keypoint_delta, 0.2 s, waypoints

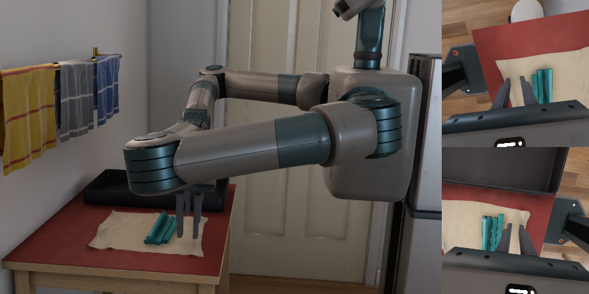R -61 501 1327, -1 100 0, 99 1 -11, 20. L -67 504 1181, -1 100 0, -100 -1 10, 28. Base. Camera 539, 1 23 97, 100 -3 0

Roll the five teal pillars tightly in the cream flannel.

R513515498501499500501499500 L508511499501501500501501500 B500500500
